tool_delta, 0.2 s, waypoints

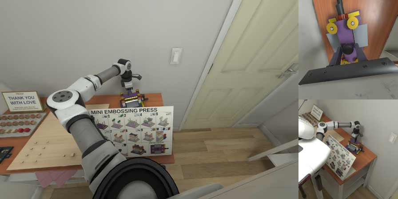R -146 515 567, 1 100 0, 30 0 -96, 41. Base. Head -15 46. Camera 653, 0 72 70, 100 0 0

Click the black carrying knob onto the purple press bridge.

R500500486500500500529 B500500500 E501500
